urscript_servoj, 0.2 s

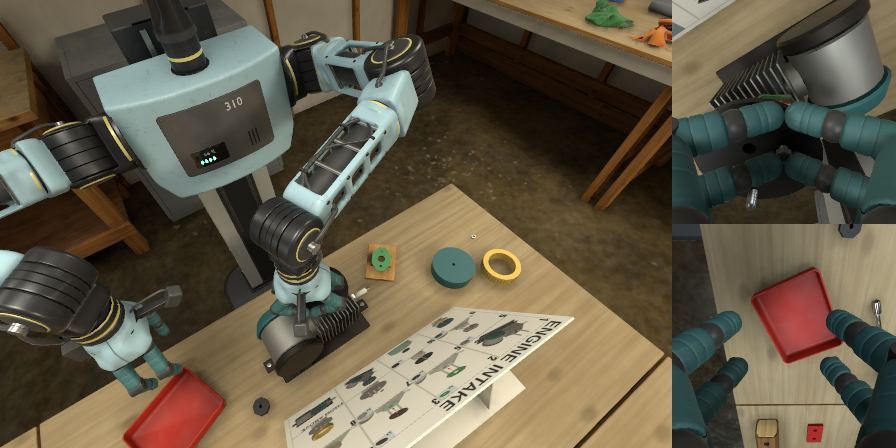R joints 127 66 -117 118 106 -89 49, 411 -264 216, 0 1 -100, 100 0 0, 54, tips 18 -35 131, 19 35 131, -19 34 131, -19 -35 131. L joints 109 8 -105 83 111 -81 130, 462 -25 183, -1 1 -100, -50 -87 0, 0, tips 19 8 109, 19 -8 109, -19 -8 109, -19 9 109. Torso joints 653. Base. Camera 706 -87 723, -54 28 -79, 54 84 -7
servoj([2.2155, 1.1448, -2.0450, 2.0631, 1.8489, -1.5542, 0.8529]) # right
rq_move(133) # right
set_thumb([0.018, -0.035, 0.131]) # right
set_index([0.019, 0.035, 0.131]) # right
set_middle([-0.019, 0.034, 0.131]) # right
set_ring([-0.019, -0.035, 0.131]) # right
servoj([1.9010, 0.1478, -1.8390, 1.4420, 1.9333, -1.4147, 2.2694]) # left
rq_move(255) # left
set_thumb([0.019, 0.008, 0.109]) # left
set_index([0.019, -0.008, 0.109]) # left
set_middle([-0.019, -0.008, 0.109]) # left
set_ring([-0.019, 0.009, 0.109]) # left
set_torso([0.653])
set_base([0.000, 0.000, 0.0000])

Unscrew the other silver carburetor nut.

rq_move(132) # right
set_middle([-0.019, 0.035, 0.131]) # right
servoj([1.8682, 0.1463, -1.7915, 1.4621, 1.8861, -1.4374, 1.8051]) # left
rq_move(240) # left
set_thumb([0.019, 0.011, 0.109]) # left
set_index([0.019, -0.012, 0.109]) # left
set_middle([-0.019, -0.012, 0.109]) # left
set_ring([-0.019, 0.013, 0.109]) # left
set_base([0.000, 0.000, 0.0001])
